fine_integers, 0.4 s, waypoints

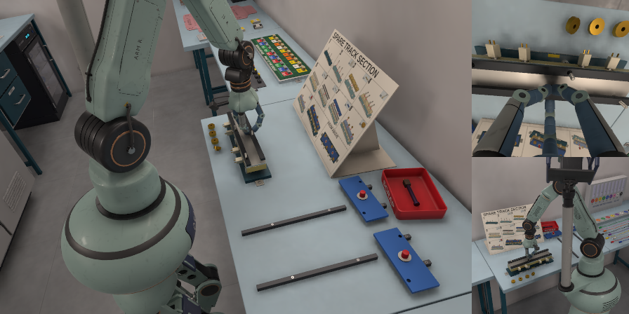R 310 232 77, 0 0 -100, 41 91 0, 7, tips 0 -4 146, 4 6 147, -20 11 146. Base. Camera 179 -620 677, 7 77 -63, 97 -20 -13
30954,23178,7691,6578,30676,-19,655,0,-374,14618,438,550,14697,-2038,1075,14569,0,0,0

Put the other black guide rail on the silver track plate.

30968,23184,7376,6575,30666,-12,550,0,1275,13627,-1717,-980,13004,-35,34,13483,-20,0,1
